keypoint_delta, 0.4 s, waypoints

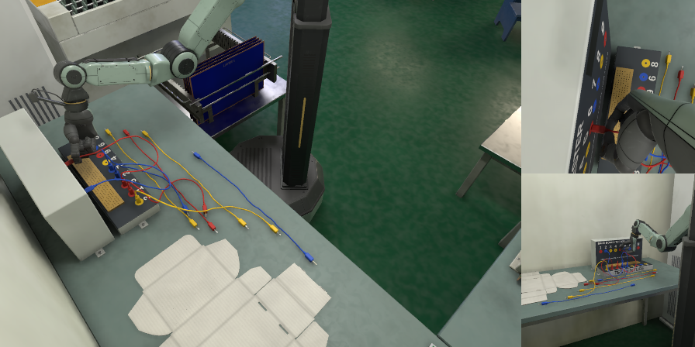R -553 854 733, 13 50 -86, -22 86 47, 0, tips 21 47 129, 26 64 130, 8 54 78, -13 50 71. Base. Camera 1761, 0 78 63, 100 0 0

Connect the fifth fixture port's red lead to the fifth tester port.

R496496501503487493496514508t501486501i497516501m500499511r500498509 B500500499
